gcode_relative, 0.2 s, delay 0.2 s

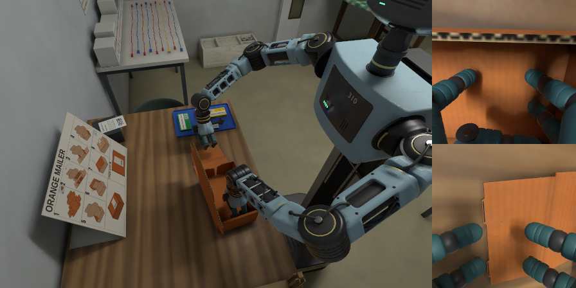R 476 -241 23, -6 36 -93, -14 92 37, 34, tips 18 -25 109, 19 25 110, -19 25 110, -19 -25 109. L 429 63 19, 1 -4 -100, -16 99 -4, 46, tips 19 28 131, 19 -34 131, -19 21 85, -19 34 132. Base. Camera 581 470 897, -13 -63 -76, -98 19 0

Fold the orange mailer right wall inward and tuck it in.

T1 G91 G1 X0.1 Y0.1 Z-0.9 A0.0 B0.0 C0.0 S33.6
T2 G91 G1 X0.0 Y0.0 Z0.0 A0.0 B0.0 C0.0 S47.2
